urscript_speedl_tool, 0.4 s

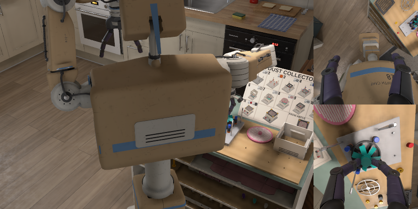R 329 1050 1443, 0 100 -1, -80 -1 -60, 23, tips 0 -19 146, 0 20 147. L -148 589 1225, 0 100 0, 97 0 23, 126, tips 0 75 146, 0 -74 147. Base. Camera 1148, -1 56 83, 100 2 0

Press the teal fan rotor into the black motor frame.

speedl(in_tool([0.000, 0.002, 0.040, 0.00, 0.00, 0.00]), a=5) # right
rq_move(240) # right
set_thumb([0.000, 0.000, 0.000]) # right
set_index([0.000, 0.000, 0.000]) # right
speedl(in_tool([0.000, 0.000, 0.000, 0.00, 0.00, 0.00]), a=5) # left
rq_move(0) # left
set_thumb([0.000, 0.000, 0.000]) # left
set_index([0.000, 0.000, 0.000]) # left
set_base([0.000, 0.000, 0.000])
